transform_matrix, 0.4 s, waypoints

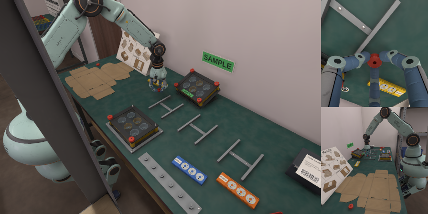R 482 -165 81, 1 0 -100, -15 99 0, 20, tips 0 -17 146, 15 9 146, -17 10 146. Base. Camera -68 -844 694, 48 59 -65, 75 -66 -4
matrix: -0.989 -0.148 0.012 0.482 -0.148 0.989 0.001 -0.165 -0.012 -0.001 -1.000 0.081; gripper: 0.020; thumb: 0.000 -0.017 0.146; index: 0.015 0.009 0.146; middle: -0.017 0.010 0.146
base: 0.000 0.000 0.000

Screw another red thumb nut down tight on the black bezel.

matrix: -0.971 -0.240 0.004 0.378 -0.240 0.971 -0.004 -0.269 -0.002 -0.005 -1.000 0.101; gripper: 0.005; thumb: 0.000 -0.005 0.140; index: -0.001 0.000 0.137; middle: -0.001 0.000 0.137
